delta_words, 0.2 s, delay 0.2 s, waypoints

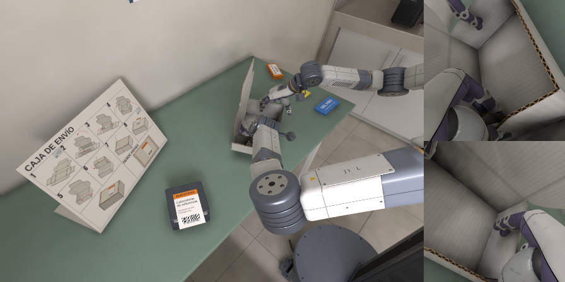R 270 701 798, 11 99 7, -93 8 35, 96, tips 15 -12 123, 24 106 124, 8 104 126, -10 40 65, -21 39 59. L 144 733 645, -23 97 4, -11 2 -99, 0, tips 13 -36 123, 21 -49 123, 5 -47 122, -10 -44 54, -22 -42 50. Base. Camera 764, 0 75 66, 100 0 0

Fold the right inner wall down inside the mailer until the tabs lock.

R left 2 down 16 away 6 cw 2 tipright 1t500500501i500500500m495506500r500500500l500500500 L left 1 down 29 near 7 tipnear 1 tipright 1t506466483i499513494m499514492r500500501l501500500 B500500500
